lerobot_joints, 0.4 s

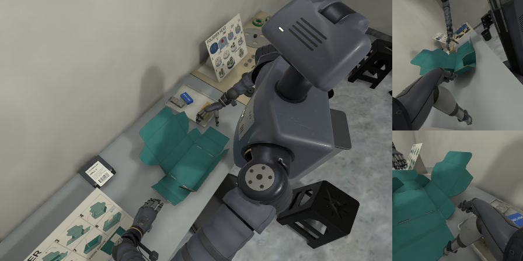R joints -34 57 -25 92 -5 24 70, 250 -286 57, 3 57 -82, 95 23 19, 96, tips 15 -13 123, 21 105 124, 4 106 126, -13 107 122, -28 104 102. L joints 59 56 -115 74 -21 52 47, 372 279 89, -5 -26 -97, 17 95 -26, 96, tips 15 12 123, 21 -105 125, 4 -106 125, -13 -107 122, -28 -104 102. Torso joints 909. Base. Camera 219 409 1077, 7 -52 -85, -97 -23 6
{"right_j1.pos": -33.9, "right_j2.pos": 56.5, "right_j3.pos": -25.3, "right_j4.pos": 91.7, "right_j5.pos": -5.4, "right_j6.pos": 23.8, "right_j7.pos": 70.2, "right_grip.pos": 100, "right_thumb_x.pos": 15.3, "right_thumb_y.pos": -12.6, "right_thumb_z.pos": 122.8, "right_index_x.pos": 20.8, "right_index_y.pos": 105.4, "right_index_z.pos": 123.9, "right_middle_x.pos": 3.7, "right_middle_y.pos": 105.6, "right_middle_z.pos": 125.6, "right_ring_x.pos": -12.5, "right_ring_y.pos": 106.7, "right_ring_z.pos": 121.6, "right_little_x.pos": -28.2, "right_little_y.pos": 104.4, "right_little_z.pos": 102.2, "left_j1.pos": 59.2, "left_j2.pos": 55.8, "left_j3.pos": -115.1, "left_j4.pos": 73.8, "left_j5.pos": -21.5, "left_j6.pos": 52.0, "left_j7.pos": 47.5, "left_grip.pos": 100, "left_thumb_x.pos": 15.1, "left_thumb_y.pos": 12.4, "left_thumb_z.pos": 122.9, "left_index_x.pos": 20.6, "left_index_y.pos": -104.5, "left_index_z.pos": 124.6, "left_middle_x.pos": 4.0, "left_middle_y.pos": -105.9, "left_middle_z.pos": 125.1, "left_ring_x.pos": -12.9, "left_ring_y.pos": -106.8, "left_ring_z.pos": 121.6, "left_little_x.pos": -28.1, "left_little_y.pos": -104.4, "left_little_z.pos": 102.2, "t1.pos": 909.1, "forward.pos": 0.0, "left.pos": 0.0, "turn_left.pos": 0.0}

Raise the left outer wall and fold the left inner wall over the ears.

{"right_j1.pos": -24.3, "right_j2.pos": 51.2, "right_j3.pos": -32.1, "right_j4.pos": 87.6, "right_j5.pos": -6.8, "right_j6.pos": 20.6, "right_j7.pos": 72.8, "right_grip.pos": 100, "right_thumb_x.pos": 15.3, "right_thumb_y.pos": -11.9, "right_thumb_z.pos": 122.5, "right_index_x.pos": 20.8, "right_index_y.pos": 105.5, "right_index_z.pos": 123.9, "right_middle_x.pos": 3.7, "right_middle_y.pos": 105.8, "right_middle_z.pos": 125.6, "right_ring_x.pos": -12.6, "right_ring_y.pos": 106.7, "right_ring_z.pos": 121.6, "right_little_x.pos": -28.2, "right_little_y.pos": 104.3, "right_little_z.pos": 102.2, "left_j1.pos": 56.7, "left_j2.pos": 55.6, "left_j3.pos": -114.1, "left_j4.pos": 73.4, "left_j5.pos": -19.8, "left_j6.pos": 49.9, "left_j7.pos": 46.4, "left_grip.pos": 100, "left_thumb_x.pos": 15.0, "left_thumb_y.pos": 12.4, "left_thumb_z.pos": 123.1, "left_index_x.pos": 20.6, "left_index_y.pos": -106.0, "left_index_z.pos": 124.4, "left_middle_x.pos": 4.0, "left_middle_y.pos": -106.1, "left_middle_z.pos": 125.0, "left_ring_x.pos": -13.0, "left_ring_y.pos": -106.6, "left_ring_z.pos": 121.4, "left_little_x.pos": -28.0, "left_little_y.pos": -104.3, "left_little_z.pos": 102.0, "t1.pos": 909.0, "forward.pos": 0.2, "left.pos": 0.0, "turn_left.pos": 0.0}
